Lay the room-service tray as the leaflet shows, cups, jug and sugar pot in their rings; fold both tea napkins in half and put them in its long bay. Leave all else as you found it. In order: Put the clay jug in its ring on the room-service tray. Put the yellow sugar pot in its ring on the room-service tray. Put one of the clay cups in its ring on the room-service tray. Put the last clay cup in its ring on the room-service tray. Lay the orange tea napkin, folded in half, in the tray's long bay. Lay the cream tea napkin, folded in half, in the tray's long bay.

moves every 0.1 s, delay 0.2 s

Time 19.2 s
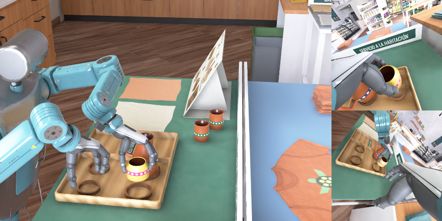C526 R451667498499600500562500579073t515503624i521590625m504590625e382659468 L479699550507594467402500480062t515492625i521416625m504415625e451652635

L500507501
L500503500
hold
hold
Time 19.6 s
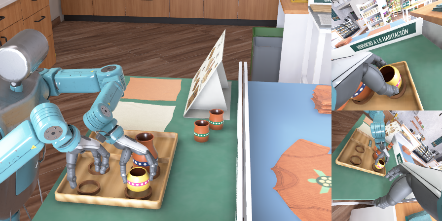C526 R451667498499600500562500579073t515503624i521590625m504590625e382659467 L480704551507594467402500480062t515492625i521416625m504415625e453657635

hold
L499503500
L498507500
L498511499
L499512499e501512498
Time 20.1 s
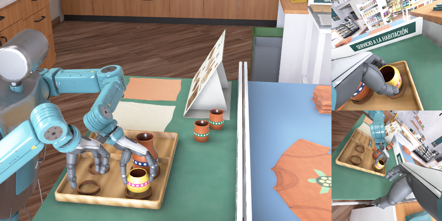C526 R451667498499600500562500579073t515503624i521590625m504590625e382659467 L479705551507594467402500480062t515492625i521416625m504415625e453658635

L500511500e502515500
L500509500t501481498i499513499m501506499e502514502
L500505500t500494500i500504500m500502500
Lt500501500i500499500m500499500
